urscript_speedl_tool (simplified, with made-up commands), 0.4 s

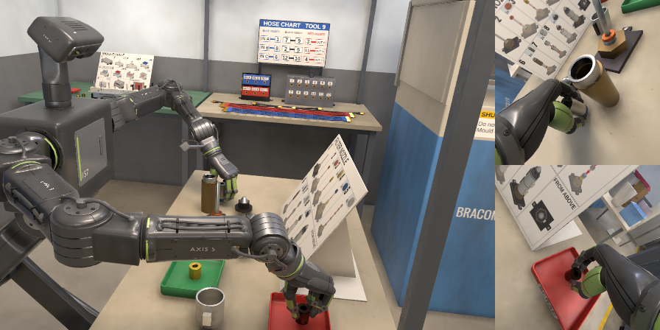R 141 532 629, 0 100 1, 91 0 42, 19, tips 15 30 123, 24 65 125, 6 63 125, -10 43 56, -22 42 51. L -51 548 1171, 0 100 0, -81 0 58, 22, tips 15 -27 124, 24 -65 126, 6 -63 125, -10 -43 56, -22 -42 51. Base. Camera 572, 2 35 94, 100 -6 0

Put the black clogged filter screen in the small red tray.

right: speedl(in_tool([0.000, 0.000, 0.022, 0.00, 0.00, 0.00]), a=5)
right: rq_move(244)
right: set_thumb([0.000, 0.010, -0.003])
right: set_index([0.000, 0.000, 0.000])
right: set_middle([0.000, -0.005, -0.001])
right: set_ring([0.000, 0.000, 0.000])
right: set_little([0.000, 0.000, 0.000])
left: speedl(in_tool([0.000, 0.000, 0.000, 0.00, 0.00, 0.00]), a=5)
left: rq_move(237)
left: set_thumb([0.000, 0.000, 0.000])
left: set_index([0.000, 0.000, 0.000])
left: set_middle([0.000, 0.000, 0.000])
left: set_ring([0.000, 0.000, 0.000])
left: set_little([0.000, 0.000, 0.000])
set_base([0.000, 0.000, 0.000])
